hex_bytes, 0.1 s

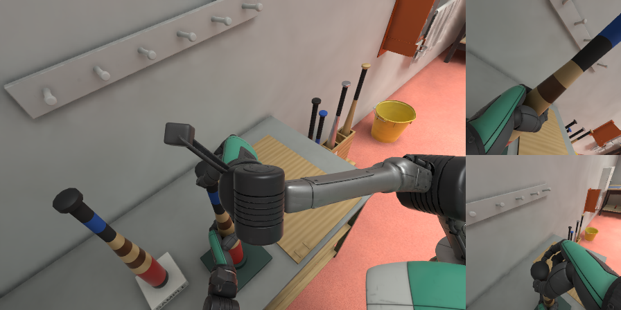R -84 352 282, -61 74 28, 42 0 91, 25, tips 15 20 124, 16 75 125, 6 45 63, -10 43 56, -22 42 51. L -53 619 319, 63 11 77, 77 1 -63, 0, tips 18 -53 118, 22 -61 122, 5 -42 108, -12 -88 122, -48 -113 94. Base. Camera 839, -9 75 66, 99 11 0

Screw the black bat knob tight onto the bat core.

7FA802800962807688BB08037EE80280080D800800800800800800800800800800800800800800800800FFF800800800800800800800800800800800800800800800800800800
